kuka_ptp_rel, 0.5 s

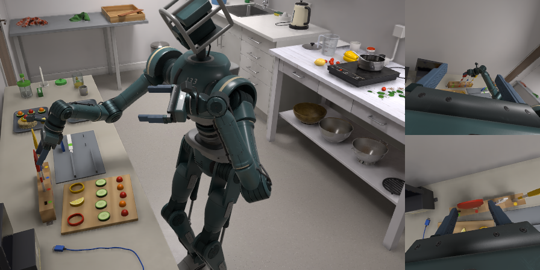R joints 49 19 -30 85 17 -95 39, 633 -226 1018, 52 -14 -84, -26 -97 0, 69. L joints 32 47 18 138 -91 69 27, 387 197 1331, 67 -74 -7, -69 -65 32, 110. Torso joints 466. Base. Camera 870 1055 1804, -54 -67 -51, -78 63 0

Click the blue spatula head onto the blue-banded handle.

R: PTP_REL {A1 -9.06, A2 9.58, A3 6.40, A4 13.51, A5 4.99, A6 -1.52, A7 -2.55}
